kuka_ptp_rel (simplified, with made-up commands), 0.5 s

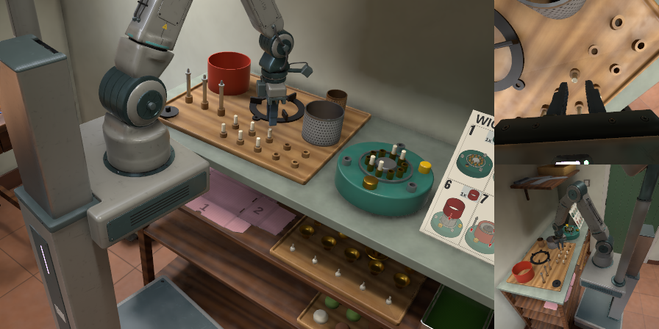R joints -2 26 -11 126 9 28 20, 457 -59 91, 2 -1 -100, -59 -81 0, 26. Torso joints 585. Base. Camera -450 -823 786, 59 55 -59, 71 -71 4

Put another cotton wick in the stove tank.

PTP_REL {A1 0.54, A2 1.01, A3 0.82, A4 -0.21, A5 0.86, A6 -0.37, A7 -0.17}
